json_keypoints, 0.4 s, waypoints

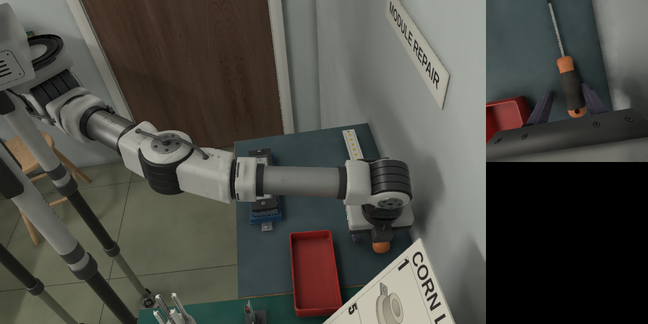R 706 -491 17, 10 22 -97, 90 -43 -1, 55. Camera 358 -880 759, 20 69 -70, 89 -43 -16
{"arm": {"points": [694.2, -517.6, 133.0, 672.0, -474.9, 16.9, 739.9, -507.5, 16.3]}}

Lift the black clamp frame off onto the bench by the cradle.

{"arm": {"points": [694.9, -516.1, 158.1, 672.5, -473.6, 41.9, 739.9, -506.8, 41.1]}}
